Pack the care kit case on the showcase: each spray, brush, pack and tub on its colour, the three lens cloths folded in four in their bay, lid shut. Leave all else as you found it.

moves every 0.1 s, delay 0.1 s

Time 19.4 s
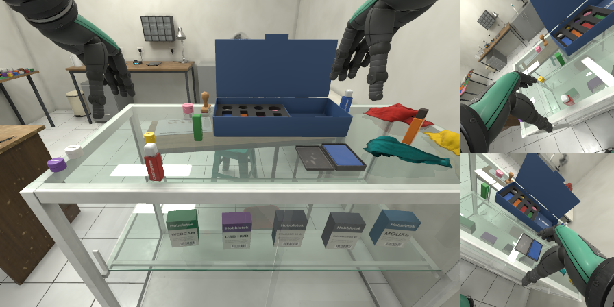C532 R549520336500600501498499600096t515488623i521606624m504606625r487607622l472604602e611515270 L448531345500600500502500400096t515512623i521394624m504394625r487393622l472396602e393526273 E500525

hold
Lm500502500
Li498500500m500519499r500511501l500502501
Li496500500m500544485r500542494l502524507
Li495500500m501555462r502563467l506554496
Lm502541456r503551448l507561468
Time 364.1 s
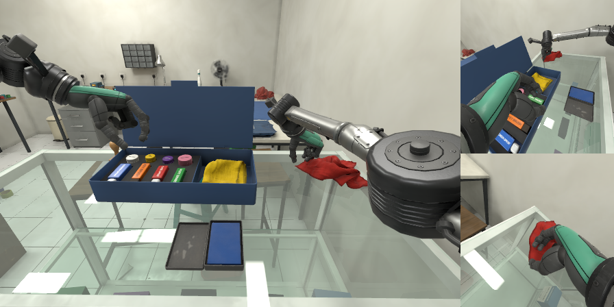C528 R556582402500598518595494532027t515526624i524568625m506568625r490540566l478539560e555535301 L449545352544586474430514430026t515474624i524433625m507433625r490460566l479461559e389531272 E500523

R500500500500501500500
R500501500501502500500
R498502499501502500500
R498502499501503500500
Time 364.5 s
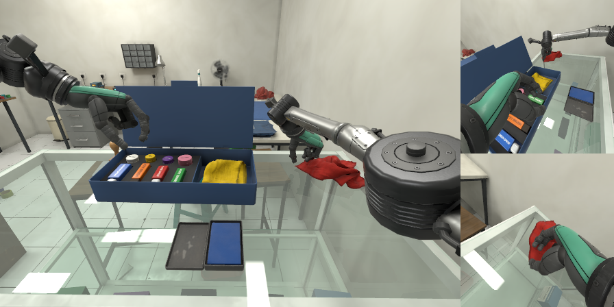C528 R556583402500598519595494530027t515526624i524568625m506568625r490540566l478539560e554536301 L449545352544586474430514430026t515474624i524433625m507433625r490460566l479461559e389531272 E500523

R499502499501504500500
R499503499502504500500
R499502499502504500500
R499502499502504500500
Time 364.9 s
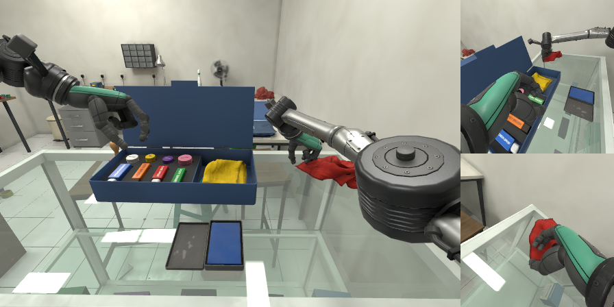C528 R555584401501598521597493525027t515526624i524568625m506568625r490540566l478539560e552537301 L449545352544586474430514430026t515474624i524433625m507433625r490460566l479461559e389531272 E500523

R498502499501504500500
R499503499501504500500
R498506499501503500500
R499508499501502500500
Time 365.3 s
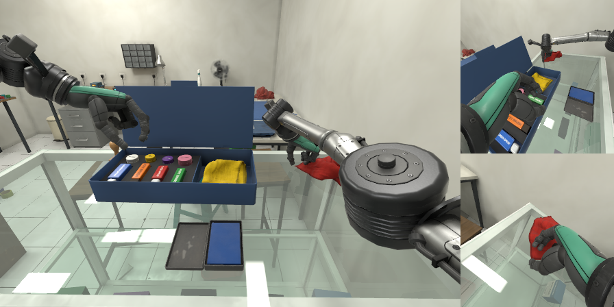C528 R555586401502597523598493519027t515526624i524568625m506568625r490540566l478539560e547540301 L449545352544586474430514430026t515474624i524433625m507433625r490460566l479461559e389531272 E500523

R500508500e492508499
R501506500e491507499
Re494504499
hold
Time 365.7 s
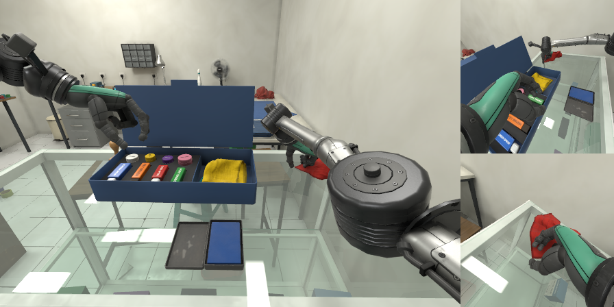C528 R555588401502597523598493518026t515526624i524568625m506568625r490540566l478539560e544542300 L449545352544586474430514430026t515474624i524433625m507433625r490460566l479461559e389531272 E500523

Rm501500501
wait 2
Rt500499501
R501501500t500503501i500496501m500495500
R503501500t500504500i500496500
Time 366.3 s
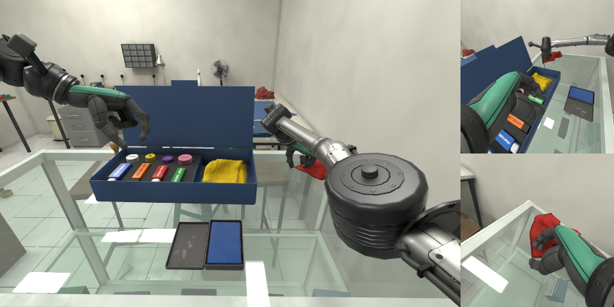C528 R555588401502597523598493518025t515527625i524567625m507567626r490540566l478539560e544542301 L449545352544586474430514430026t515474624i524433625m507433625r490460566l479461559e389531272 E500523

R504502501t500506500i500495500m500494500
R505502501t500506500i500494500m500494500
R505502500t500505500m500495500
R505502500t500505500i500494500m500495500e505500502
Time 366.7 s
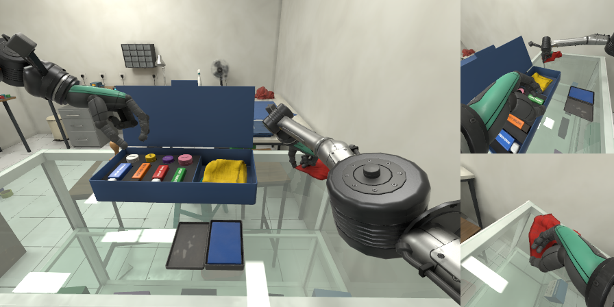C528 R556588401502597523598493518011t516533625i524560626m507559625r490540566l478539560e544542301 L449545352544586474430514430026t515474624i524433625m507433625r490460566l479461559e389531272 E500523

R503501501t499506500i500494500m500495500
R503501501i500494499m500495500
R503501500t500506499i500493499m500495500
R502501500t500506500i500494500m500496501
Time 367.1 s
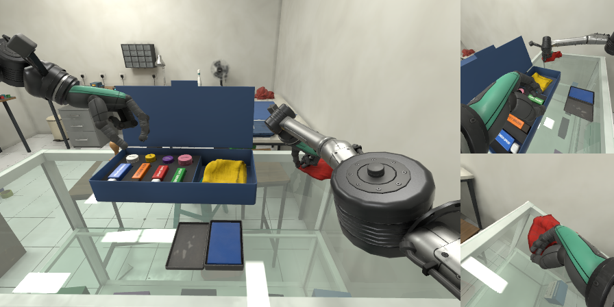C528 R558588402503597523598493518000t515538625i524553625m507552625r490540566l478539560e546542301 L449545352544586474430514430026t515474624i524433625m507433625r490460566l479461559e389531272 E500523

R501501500t500507500i500495500m500496501
Rt500508499i499494499m500495500
Ri499498499m499498499
Rt501511496i499496498m499495497r500500499l501501499
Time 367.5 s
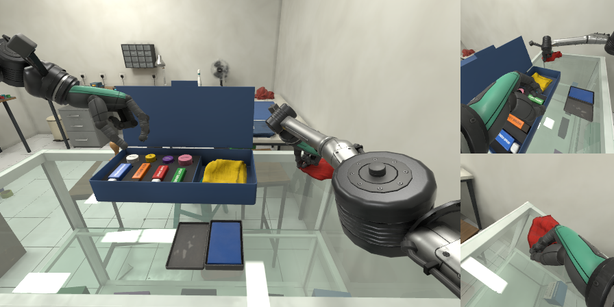C528 R558587402503597523598493518000t515539626i524549625m507550626r490540566l478539560e546542301 L449545352544586474430514430026t515474624i524433625m507433625r490460566l479461559e389531272 E500523

Rt501517494i498494498m499493496r500500497l501500497
Rt502517493i497492497m499493496l501500497
Ri497492497m499494497r500500497l501500497
Rr500500497l501501497
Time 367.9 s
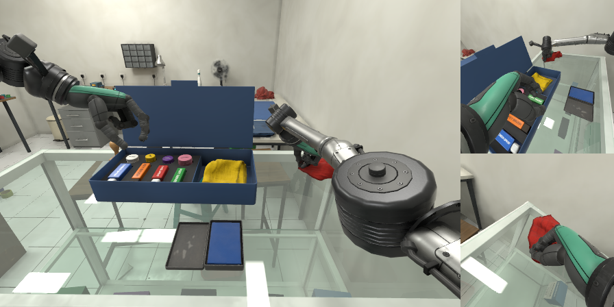C528 R558588402503597523598493518000t515544624i524549625m506547624r490540563l479539556e546542301 L449545352544586474430514430026t515474624i524433625m507433625r490460566l479461559e389531272 E500523

hold
Rr500500497l500500498
R500498500t501512496i498494498m500497499r500500499l500500499
R500493500t500500498i500506501m501506500r500500502l501500502
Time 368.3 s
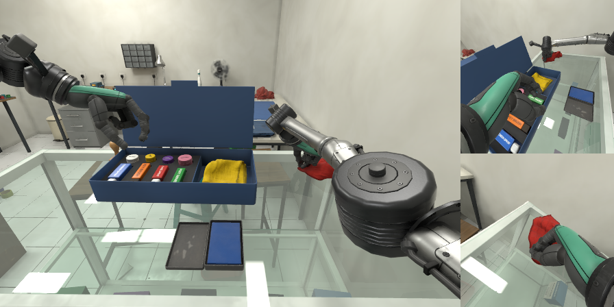C528 R558588402503597523598493518000t516544624i524550626m506547624r490540560l479540554e546542301 L449545352544586474430514430026t515474624i524433625m507433625r490460566l479461559e389531272 E500523

R500489501499498500500t500486500i500513500m501517501r500500502l500500504
R500490501498495500500t499482500i500516500r500501504e517490501
R500493500497492500500i500514500m500515501r500501503
R500496501496489499500i500509499r500500502l500500502
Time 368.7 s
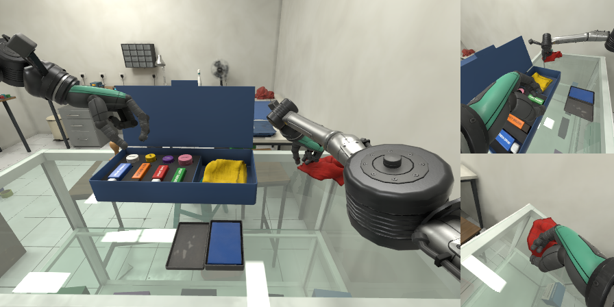C528 R558584402501598521597494525021t515528624i524565626m507564625r490541564l479539558e552538301 L449545352544586474430514430026t515474624i524433625m507433625r490460566l479461559e389531272 E500523

R500497501495487499500r500500502
R499499501494485500500
R500498502494484500500r500500501l500500501
R500498502494484499500
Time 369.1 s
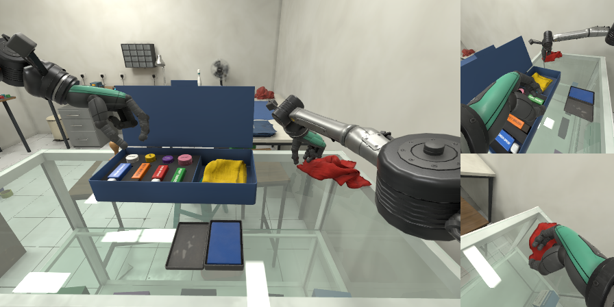C528 R558583402499599513589495545027t515526624i524568625m507568625r490541566l478539559e559536301 L449545352544586474430514430026t515474624i524433625m507433625r490460566l479461559e389531272 E500523

R499498502495485499500
R499498501495486500500
R499498501495487500500
R500498501496490499500
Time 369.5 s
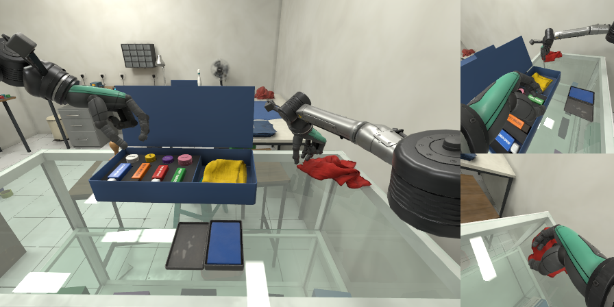C528 R557583402498600505578498563028t515525624i524568625m507568625r490540566l478539560e562534301 L449545352544586474430514430026t515474624i524433625m507433625r490460566l479461559e389531272 E500523

R500499501497492499500
R500500500498494500500
R500500500499496500500
hold
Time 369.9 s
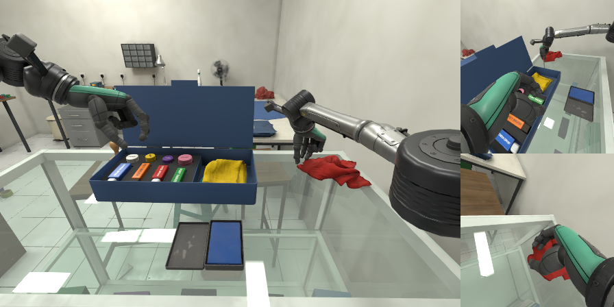C528 R557582402499600501572500570028t515525624i524568625m507568625r490540566l478539560e563534301 L449545352544586474430514430026t515474624i524433625m507433625r490460566l479461559e389531272 E500523

hold
hold
R500500500500501500500
R501500499500502500500
R501501499501502500500
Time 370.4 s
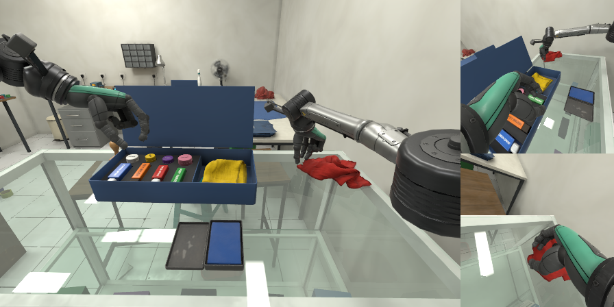C528 R557582403499600501572500569028t515525624i524568625m507568625r490540566l478539560e562535301 L449545352544586474430514430026t515474624i524433625m507433625r490460566l479461559e389531272 E500523

R502502499501503500500
R502502499501504500500
R501502498501504499500
R501502498501504499500
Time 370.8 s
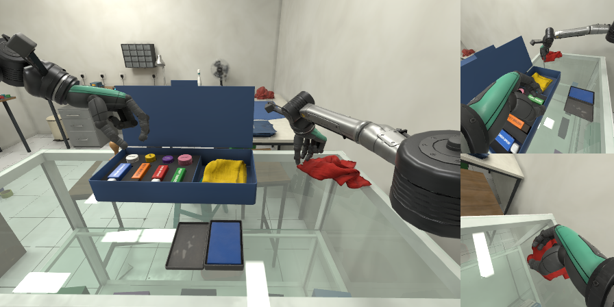C528 R558583402499600503575499566028t515525624i524568625m507568625r490540566l478539560e563535301 L449545352544586474430514430026t515474624i524433625m507433625r490460566l479461559e389531272 E500523

R501503499501504500500
R501504499501503500500
R502504499501503499500
R502506499501503499500
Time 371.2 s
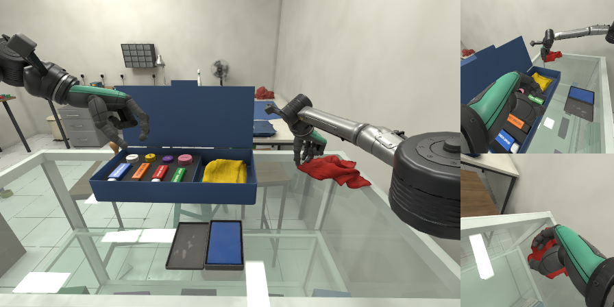C528 R558585402500600504578497562028t515525624i524568625m507568625r490540566l478539560e563535301 L449545352544586474430514430026t515474624i524433625m507433625r490460566l479461559e389531272 E500523

R500508499
R500508499
R500505500
R500503500
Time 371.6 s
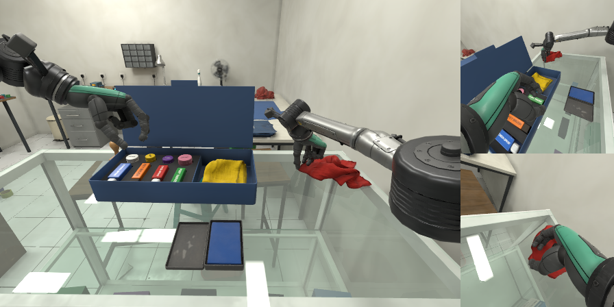C528 R559588402501600505580496560028t515525624i524568625m507568625r490540566l478539560e563537301 L449545352544586474430514430026t515474624i524433625m507433625r490460566l479461559e389531272 E500523

hold
hold
R501502500499500502500t500502500i500498500m500497500
R501502500498500503500t500504500i500496500m500495500
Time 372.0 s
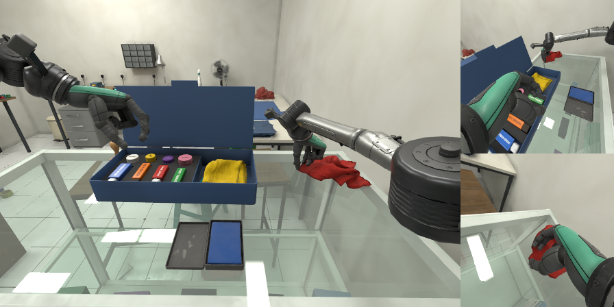C528 R558588402500600505580497560027t515526624i524568625m507568625r490540566l478539560e562537302 L449545352544586474430514430026t515474624i524433625m507433625r490460566l479461559e389531272 E500523

Rt500504500
Rt500504500i500496500m500495500
Rt500504500i500496500m500495500
Ri500496500
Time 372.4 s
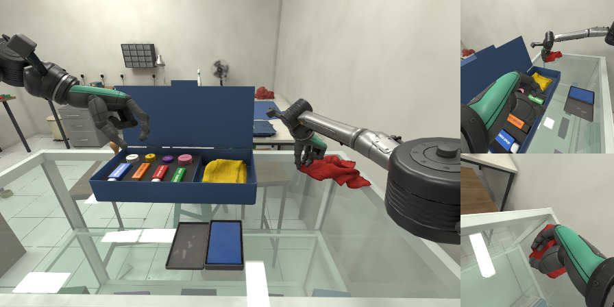C528 R559588402498600503580500560017t515530624i524564625m507562625r490540566l478539560e562537302 L449545352544586474430514430026t515474624i524433625m507433625r490460566l479461559e389531272 E500523

Rt500504500i500496500m500495500
Rt500504500i500496500m500496500
Rt500504500i500496500m500495500
Rt500504500i500495500m500495500
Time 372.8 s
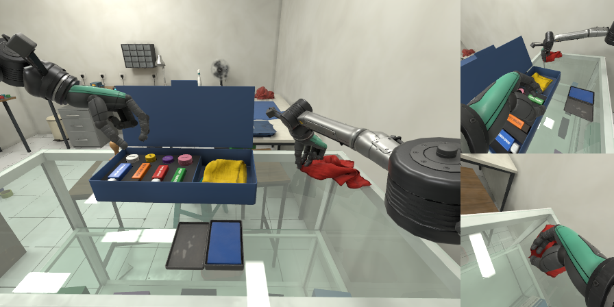C528 R559588402498600503580500560007t515535624i524559625m507557625r490540566l478539560e562537302 L449545352544586474430514430026t515474624i524433625m507433625r490460566l479461559e389531272 E500523

Rt500504500i500495500m500495500
Rt500504500i500495500m500495500
Rt500505500i499495500m500495500
Rt500506500i499495500m500495500
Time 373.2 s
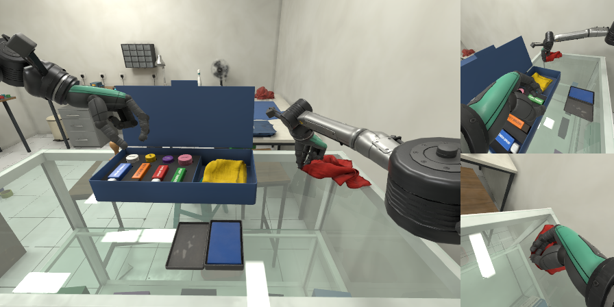C528 R559588402498600503580499560000t515537625i524553626m507552626r490540566l478539560e562537302 L449545352544586474430514430026t515474624i524433625m507433625r490460566l479461559e389531272 E500523

Rt500507500i499494499m499499500
Rt500508498i499497499m499496498
Rt501513496i499495498m499493497r500500498l501500498
Rt501515494i498494497m499491496r500500497
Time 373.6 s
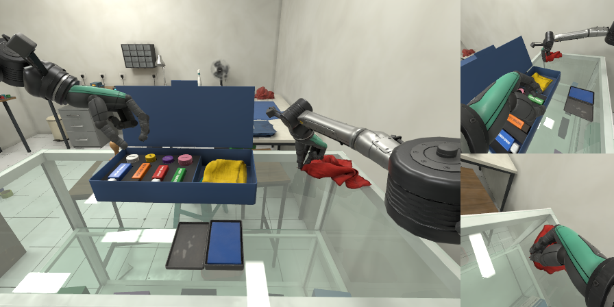C528 R559587402498600503580499560000t515538626i524550625m506551626r490540566l478539560e562537302 L449545352544586474430514430026t515474624i524433625m507433625r490460566l479461559e389531272 E500523

Rl501500497
Rr500500497
Rr500500497l501500498
Rr500500497l500500498
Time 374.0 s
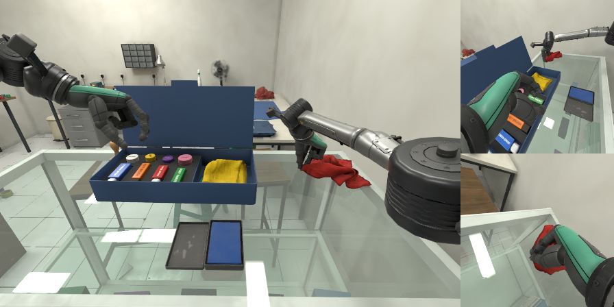C528 R559588402498600503580499560000t515537625i523547624m506549626r490540562l479539556e562537302 L449545352544586474430514430026t515474624i524433625m507433625r490460566l479461559e389531272 E500523

R500502500t502518494i499496498r500500497l500500498
R500500500t502520493i499495498m499491496l500500498
R501498499500499500500r500501497l500501498
R501495498501498501500l500501498
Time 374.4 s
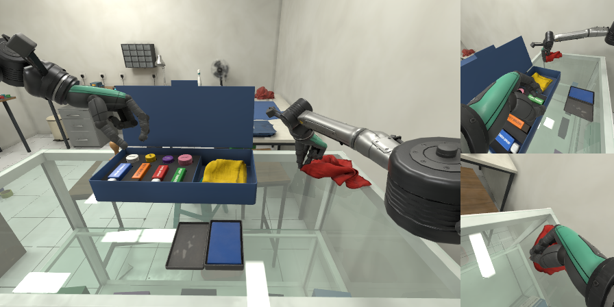C528 R559587401498600503579500561000t515541625i523546624m505546625r491540559l479540553e562537301 L449545352544586474430514430026t515474624i524433625m507433625r490460566l479461559e389531272 E500523

R502492498l500501498
R502488498501498501500r499501499
R501486497501498501500r499501499l500501499
R502485496501497502500
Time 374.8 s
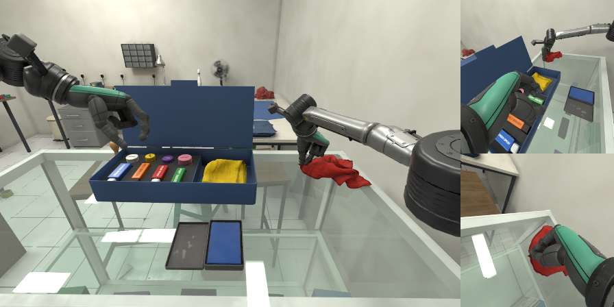C528 R559582400496600505578500563000t514543624i524546624m505546625r490542557l478541551e568533300 L449545352544586474430514430026t515474624i524433625m507433625r490460566l479461559e389531272 E500523

R502484496501497502500r500501499
R503484497501497501500r500501499
R502485497501498501500
R502488497501498501500t501500500i500503501m501504500r500499503l501499503
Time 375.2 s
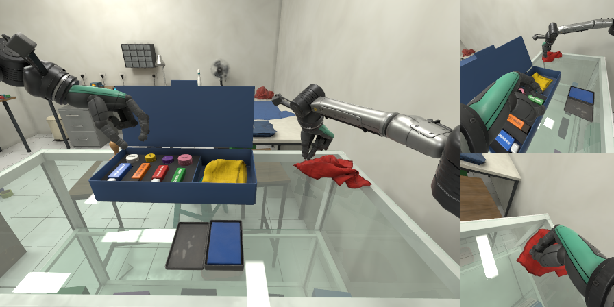C528 R560577399495600506575500566000t515543624i524547624m505546625r490543556l478542551e574530299 L449545352544586474430514430026t515474624i524433625m507433625r490460566l479461559e389531272 E500523

R501491498501498501500r500498506l501498505
R501493499t500501500r500498507l501498506
R501495499501499501500t500503499l500499503
R500497499t500502499
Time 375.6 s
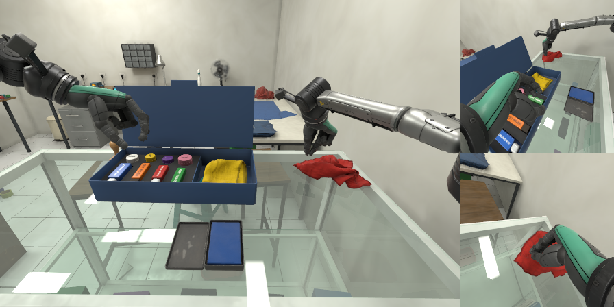C528 R561573399493599508574500568000t515543624i524549625m506549625r490540563l479539557e577528298 L449545352544586474430514430026t515474624i524433625m507433625r490460566l479461559e389531272 E500523

Rm500501500
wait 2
Rr500501499
Rt499502499i501501500l501501499
Rr500501498
Rm499501501
Rt499501499
Ri501502500
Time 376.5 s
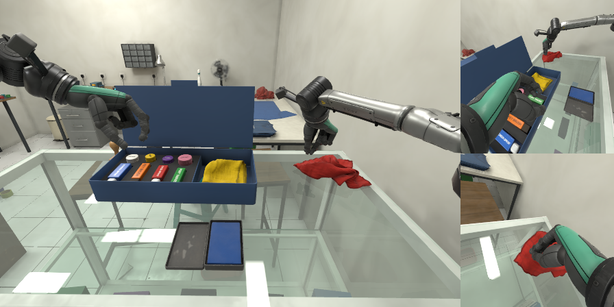C528 R560573399493599508574500568000t514543623i524548625m505550625r490541562l479540556e577528298 L449545352544586474430514430026t515474624i524433625m507433625r490460566l479461559e389531272 E500523

hold
Rt500501499i502504501m500502500
R500500499500500499500t499494500i502510502m500508501r500499502l500499501
R499500499501500498500t499484501i502518502m500517502r500500502l500499503
R498500500502501497500t500481501i502521501m501518501r500500502l500499503
R497500500502501496500i501516499m501513500r500500502
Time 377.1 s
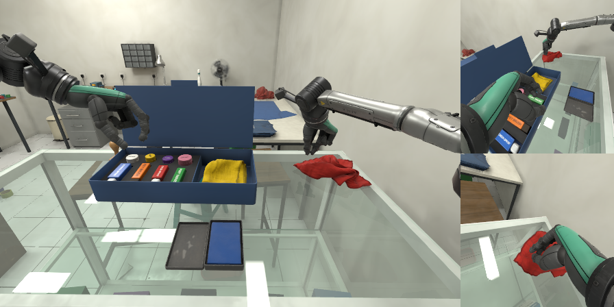C528 R560573399495599509574498568012t513533624i526559627m505562626r490541563l479539558e577528297 L449545352544586474430514430026t515474624i524433625m507433625r490460566l479461559e389531272 E500523

R496501500502501495500i499509499r500500502l500500501
R495501500503501494500t501498500i498503499
R494501500504501493500m500500499r500499501
R494501500504501493500
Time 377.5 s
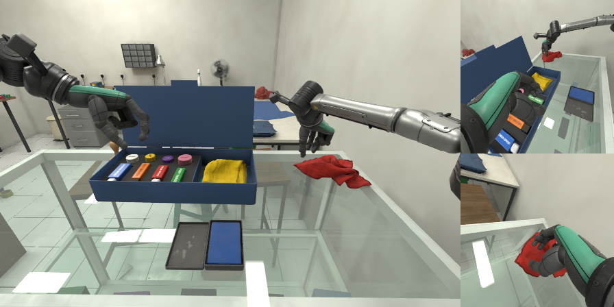C528 R559574399503599513574490566032t514523624i525571626m506571626r490541565l479539559e576527298 L449545352544586474430514430026t515474624i524433625m507433625r490460566l479461559e389531272 E500523

R494501499504501492500t500501500i500499500
R494502499504501492500m501500500
R493502500504501492500t501501500i499499500m501499500
R494503500503501492500
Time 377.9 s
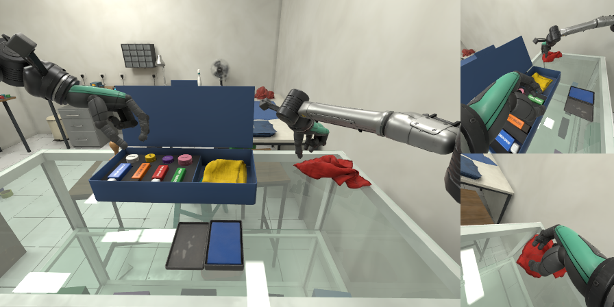C528 R557575399514597519573477564031t514524624i525570625m506570625r490540566l479539559e573527299 L449545352544586474430514430026t515474624i524433625m507433625r490460566l479461559e389531272 E500523

R494502500503502492500
R494502499504502492500
R494502500504501492500
R495506500504501493500
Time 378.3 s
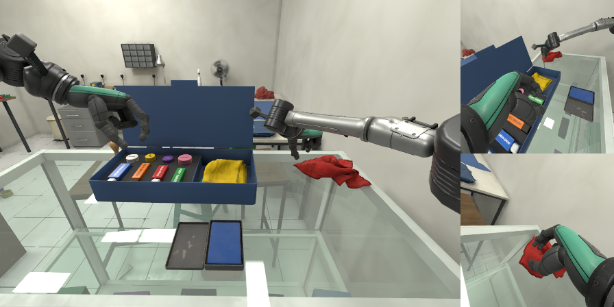C528 R555576399526594524571465561030t515524624i524570625m506569625r490540566l479539559e569528299 L449545352544586474430514430026t515474624i524433625m507433625r490460566l479461559e389531272 E500523

R497511500503501495500
R499515500502500496500
R501515501
R501513501
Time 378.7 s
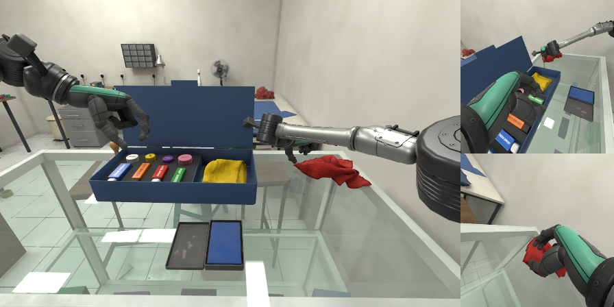C528 R554580399532591527569458559030t515524624i524570625m506569625r490540566l479539559e567531300 L449545352544586474430514430026t515474624i524433625m507433625r490460566l479461559e389531272 E500523

R501509500
R501506500
hold
hold
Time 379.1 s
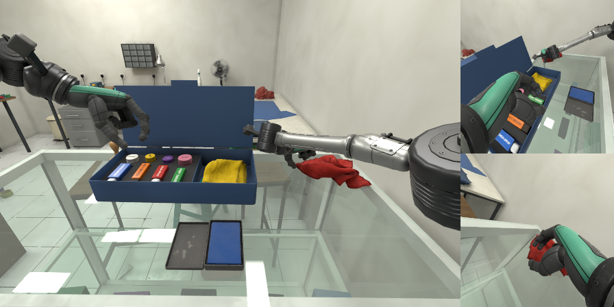C528 R554584400532591527569458559030t515524624i524570625m506569625r490540566l479539559e566533301 L449545352544586474430514430026t515474624i524433625m507433625r490460566l479461559e389531272 E500523

hold
R499501499
R500502499
R501503500
R502503501
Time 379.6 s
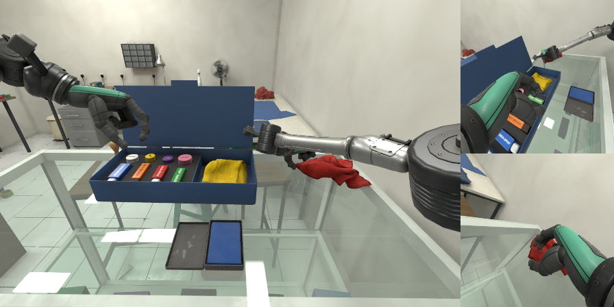C528 R554585400532591527569458559030t515524624i524570625m506569625r490540566l479539559e566533301 L449545352544586474430514430026t515474624i524433625m507433625r490460566l479461559e389531272 E500523

R503502502
R504501503
R504500503
R505499502
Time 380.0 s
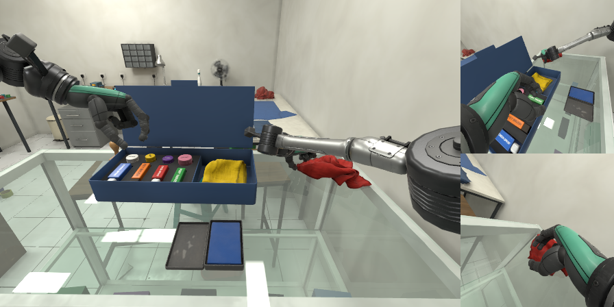C528 R555586401532591527569458559030t515524624i524570625m506569625r490540566l479539559e566534301 L449545352544586474430514430026t515474624i524433625m507433625r490460566l479461559e389531272 E500523

R505498502
R505498502
R503498502
R503499502
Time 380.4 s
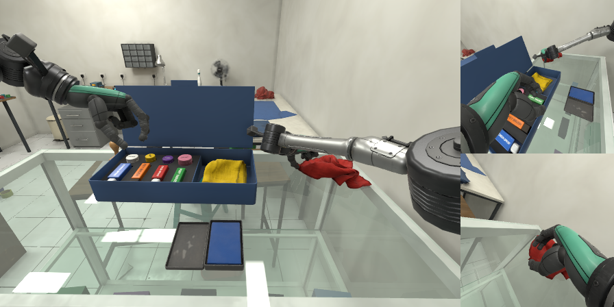C528 R557585402532591527569458559030t515524624i524570625m506569625r490540566l479539559e567534301 L449545352544586474430514430026t515474624i524433625m507433625r490460566l479461559e389531272 E500523

hold
hold
hold
R500500499498500502500t500504500i500495500m500495500
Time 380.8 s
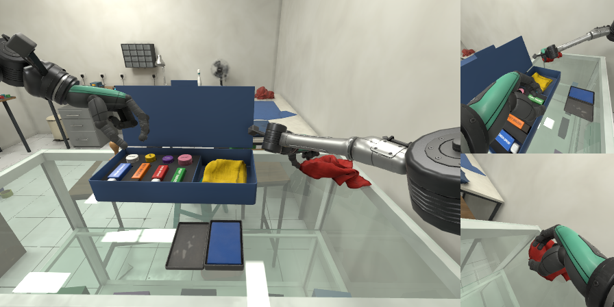C528 R558585402532591527569458559030t515524624i524570625m506569625r490540566l479539559e566534301 L449545352544586474430514430026t515474624i524433625m507433625r490460566l479461559e389531272 E500523

R500501499496500505500
R500501499495500507500i500495500m500495500
R500502499495500507500t500503500i500495500m500495500
R500501499495500507500t500503500i500495500m500495500
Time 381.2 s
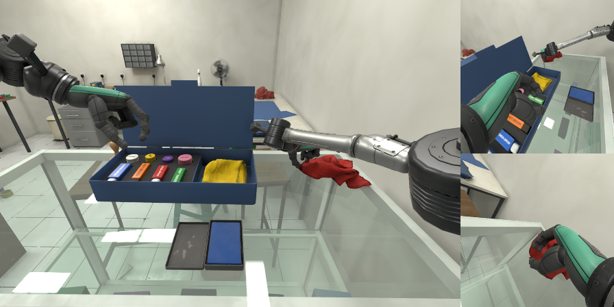C528 R557586402523595520573469562019t515528624i524563626m506562625r490540566l479539559e567534301 L449545352544586474430514430026t515474624i524433625m507433625r490460566l479461559e389531272 E500523

R499502499495500506500t500503500i500494500m500495500
R499501499495500506500t500503500i500494500m500495500
R499501499495500507500t500503500i500494500m500495500
R500500500495500506500t500504500i500494500m500495500
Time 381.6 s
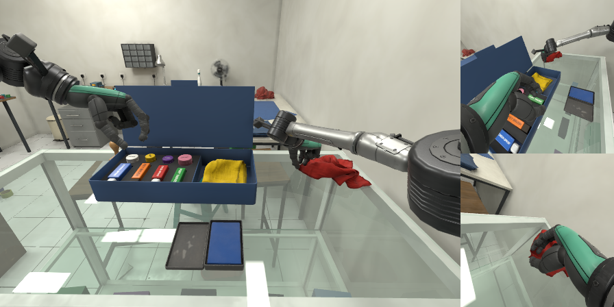C528 R557587401514598513575481563008t515532624i524555626m506556625r490540566l479539559e567534301 L449545352544586474430514430026t515474624i524433625m507433625r490460566l479461559e389531272 E500523

R500501499496500505500t500504500i500494500m500495500
R499500499497500504500t499504500i500494499m500495500
R500500499498500503500t499504500i500494498m500495500
Rt500504500m500495500
